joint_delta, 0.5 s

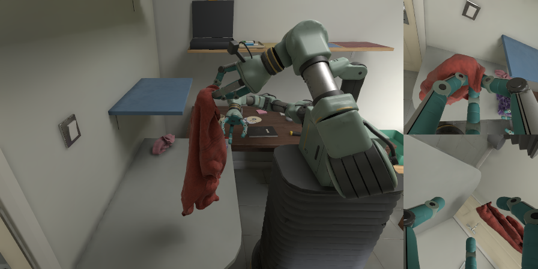R joints 54 70 -41 120 -75 72 108, 407 -188 990, 11 86 -50, -11 51 85, 89, tips 0 -53 147, 45 26 147, -45 26 147. L joints 133 46 -71 100 -123 111 -23, 490 205 1336, 78 -24 -57, 33 -63 71, 6, tips 0 17 143, 8 2 147, -7 3 147. Torso joints 266. Base. Camera 496 806 1543, 5 -88 -48, -100 -5 -2

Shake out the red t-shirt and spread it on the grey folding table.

R501499500501499500503501t500500500i500500500m499500500 L575395473338505534439520t500485492i465513472m534513472 B500500500
